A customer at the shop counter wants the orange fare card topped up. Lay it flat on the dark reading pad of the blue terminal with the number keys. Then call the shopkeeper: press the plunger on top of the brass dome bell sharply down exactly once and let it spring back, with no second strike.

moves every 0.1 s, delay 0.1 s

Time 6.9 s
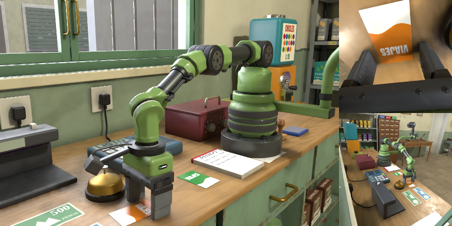C512 R488574383500600500438500578073

hold
R500501500500500500475
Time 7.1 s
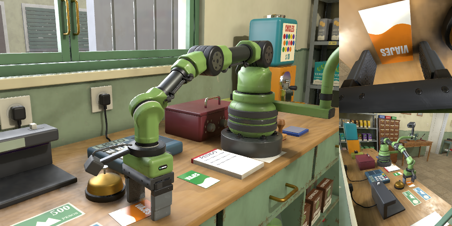C512 R488574383500600500438500578073

hold
hold
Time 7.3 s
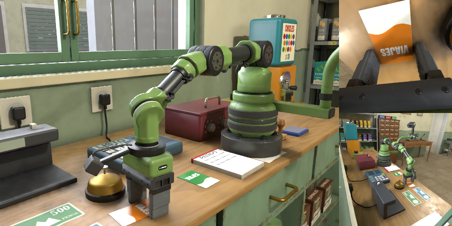C512 R488574383500600500438500578053

hold
hold
R500501500500500500494
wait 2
R500489501500504500500
R500477504500509500500
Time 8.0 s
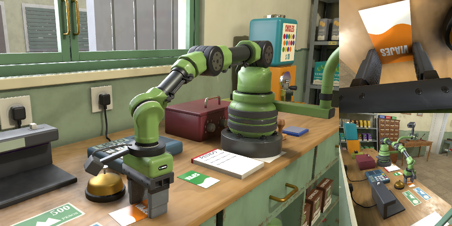C512 R488574383500600500438500578054

R500462511500515500500
R501454519500520500500
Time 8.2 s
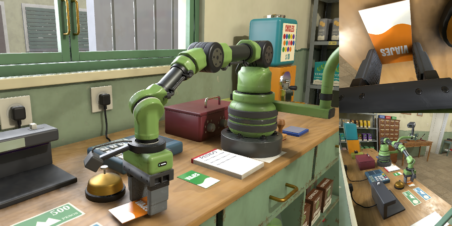C512 R488570384500600500443500582054

R502453529500522499500
R502456537500523499500
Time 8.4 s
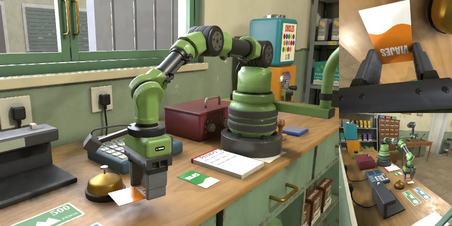C512 R488562387499600499453500588054

R502463545501524499500
R503469550501524500500
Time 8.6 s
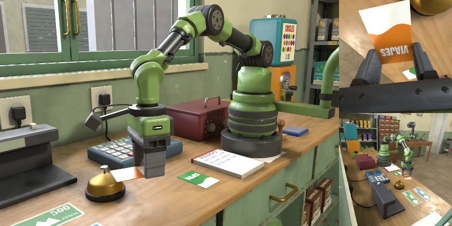C512 R488554394500600499465501594054

R503476554501524500500
R503481556501524500500
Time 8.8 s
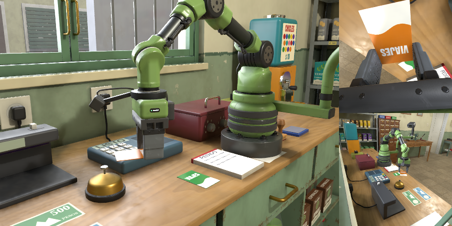C512 R488549402500600499479501598054

R502487558501524499500
R502492559501524499500
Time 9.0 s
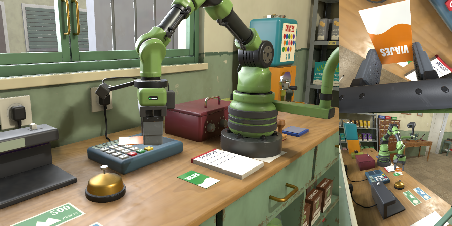C512 R489546412500600499492501600054

R502496560500524500500
R503500560501524500500
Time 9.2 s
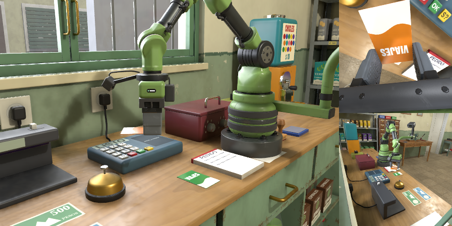C512 R489545419500600500503500600054

R503505559501524500500
R502510559501524500500
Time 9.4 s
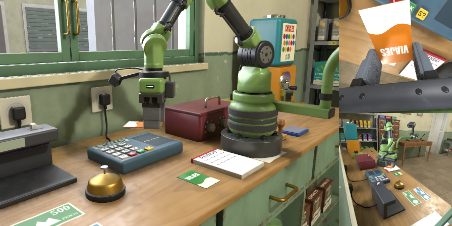C512 R490545432500600499520501598054

R502516557501524500500
R502521554501524500500
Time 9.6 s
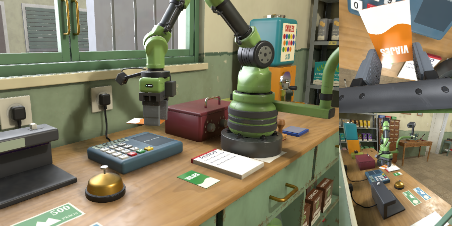C512 R490547441500600499534501594054

R502527547501524500500
R502531538500524500500
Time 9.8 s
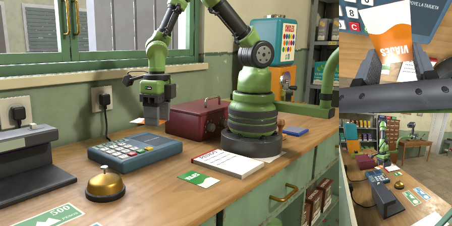C512 R490550450500600500547500588054

R501531526500522500500
R501527515500519500500
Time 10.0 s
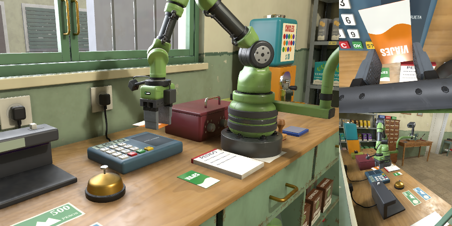C512 R491556457500600500559500581054

R500517507501512500500
hold
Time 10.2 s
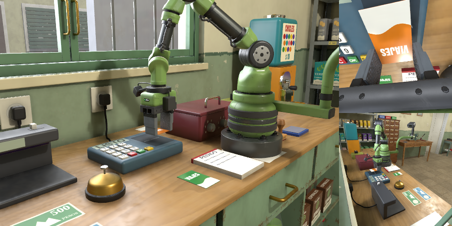C512 R491560459500600500567500574054

R499503500500502500500
R500501500
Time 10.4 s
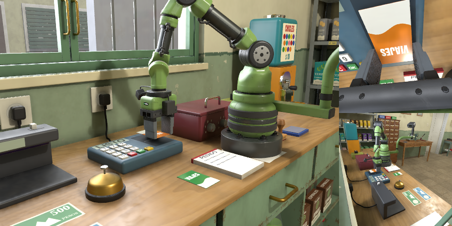C512 R491561459500600500569500572054

hold
hold
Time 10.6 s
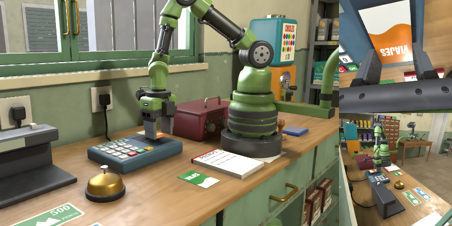C512 R491561459500600500569500572054

hold
R500506500
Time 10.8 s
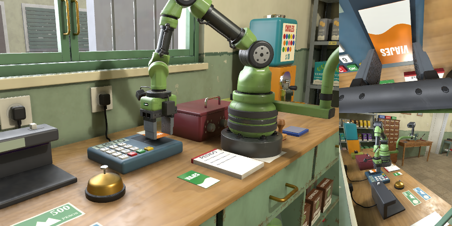C512 R491561459500600500569500572054

R500511500
R500512500
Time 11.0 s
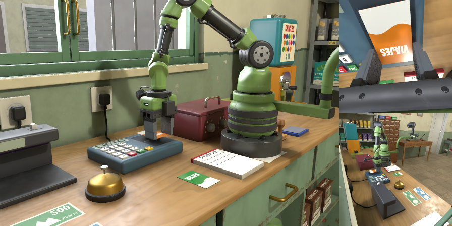C512 R491562459500600500569500572054

R500508500
R500505500
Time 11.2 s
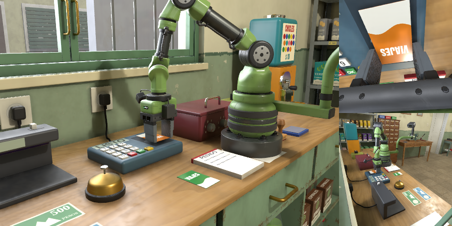C512 R491564459500600500569500572054

R500502500500500500510
hold
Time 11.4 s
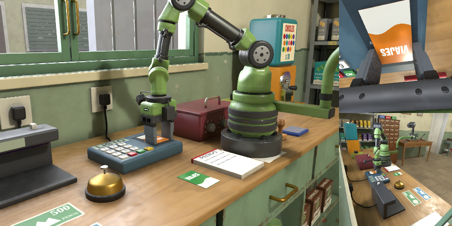C512 R491565459500600500569500572055

hold
hold
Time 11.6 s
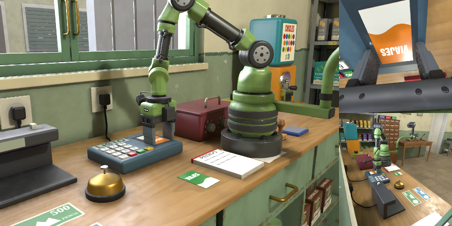C512 R491565459500600500569500572064

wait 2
R498488496500496501500
R496476490500491501500
R491466478499485501500
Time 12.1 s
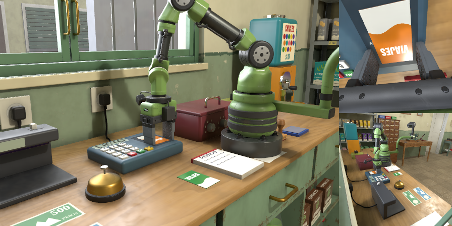C512 R491563459500600500568500574064

R486464466499481501481
R481467454499478502500
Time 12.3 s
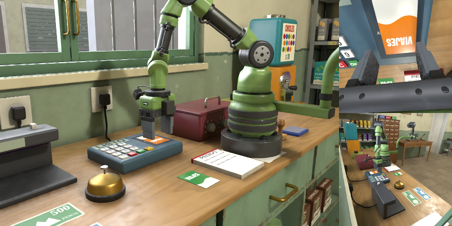C512 R490559456499600500563501578064

R478473447499477502475
R477479443499477503500
